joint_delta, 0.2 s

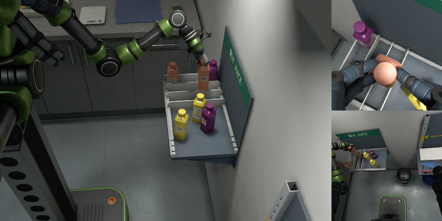R joints 89 90 139 -26 74 -24, 218 -249 1704, 63 20 -75, 11 -98 -17, 126, tips 0 -75 146, 12 74 147, -12 74 147. L joints 12 21 101 36 -90 99, 670 288 1175, 41 16 -90, 35 -94 0, 23, tips 0 20 144, 12 -21 146, -12 -21 146. Torso joints 823. Base. Camera 400 -858 2090, 6 68 -73, 100 -9 0

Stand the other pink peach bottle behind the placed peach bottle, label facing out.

R501499500500501499500 L578477523531451457485t500485495i500514495m500513496
